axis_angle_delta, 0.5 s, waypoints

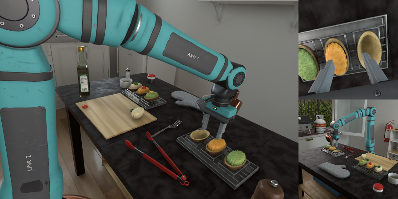R 637 -40 96, 0 0 -100, -13 99 0, 55. Camera 140 -382 474, 47 77 -44, 87 -49 8

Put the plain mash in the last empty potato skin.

position: -8.8 18.8 0.6; rotation: 0.02 0.00 1.00 10.7; gripper: 6.0
